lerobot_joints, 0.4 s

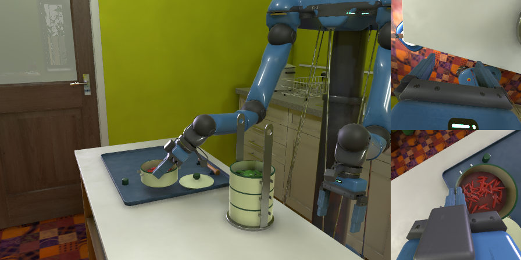R joints -3 31 67 -33 -69 51, 732 -292 94, 50 -48 -72, -70 -72 -1, 6. L joints 4 18 94 1 -102 158, 571 245 61, 16 -1 -99, -32 -95 -4, 94. Torso joints 670. Base. Camera 1426 502 533, -72 -65 -27, -67 74 0
{"right_j1.pos": -3.2, "right_j2.pos": 31.4, "right_j3.pos": 67.4, "right_j4.pos": -32.9, "right_j5.pos": -68.9, "right_j6.pos": 51.2, "right_grip.pos": 6, "left_j1.pos": 4.1, "left_j2.pos": 17.7, "left_j3.pos": 93.7, "left_j4.pos": 1.4, "left_j5.pos": -102.1, "left_j6.pos": 157.5, "left_grip.pos": 100, "t1.pos": 670.1, "forward.pos": 0.0, "left.pos": 0.0, "turn_left.pos": 0.0}

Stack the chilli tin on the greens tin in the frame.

{"right_j1.pos": -6.9, "right_j2.pos": 22.4, "right_j3.pos": 93.0, "right_j4.pos": -29.0, "right_j5.pos": -81.8, "right_j6.pos": 38.6, "right_grip.pos": 0, "left_j1.pos": 4.1, "left_j2.pos": 17.6, "left_j3.pos": 93.8, "left_j4.pos": 1.4, "left_j5.pos": -102.1, "left_j6.pos": 157.5, "left_grip.pos": 100, "t1.pos": 670.2, "forward.pos": -0.1, "left.pos": -0.1, "turn_left.pos": 0.0}
